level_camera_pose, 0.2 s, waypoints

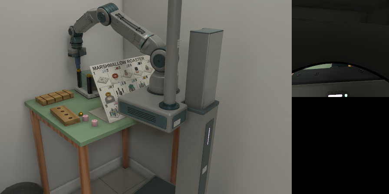R -428 453 1648, -1 100 1, 60 0 80, 0. Base. Camera 617, 1 37 93, 100 -2 0
R393613662499600501560500580000 B500500500

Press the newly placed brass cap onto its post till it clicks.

hold
